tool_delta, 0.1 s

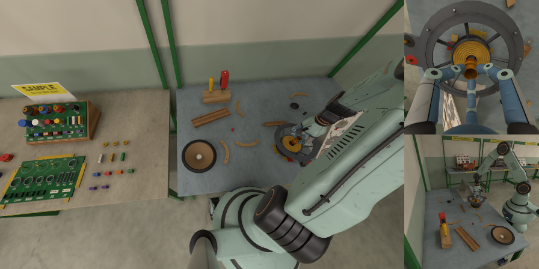R 501 617 322, 0 100 -1, 17 1 99, 25, tips 0 -22 146, 16 9 147, -18 10 146. Base. Camera 751, 0 87 48, 100 0 0

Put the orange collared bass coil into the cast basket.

R500500516500500500485t500505498i492496496m507496497 B500500500
